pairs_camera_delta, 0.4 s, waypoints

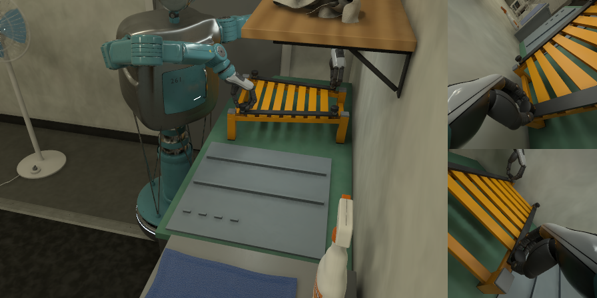R 72 -165 1476, 0 83 56, 99 8 -11, 20, tips 15 29 124, 25 63 125, 6 64 125. L 460 -279 1635, 0 82 57, -7 -56 82, 20, tips 15 -29 124, 24 -64 125, 7 -63 125. Base. Camera 852, -1 -82 -57

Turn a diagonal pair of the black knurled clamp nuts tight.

R: position x=+0 y=-1 z=-2 rotation rx=+0.0 ry=+29.1 rz=+19.4 grip=-15 thumb thumb_x=+3 thumb_y=+28 thumb_z=-10 index index_x=-3 index_y=-14 index_z=-5 middle middle_x=+0 middle_y=-13 middle_z=-5 | L: position x=-1 y=-1 z=-2 rotation rx=+0.1 ry=+28.9 rz=+19.6 grip=-15 thumb thumb_x=+2 thumb_y=-26 thumb_z=-10 index index_x=-3 index_y=+16 index_z=-6 middle middle_x=-2 middle_y=+13 middle_z=-7 | base forward=+0 left=+0 turn_left=+0.0
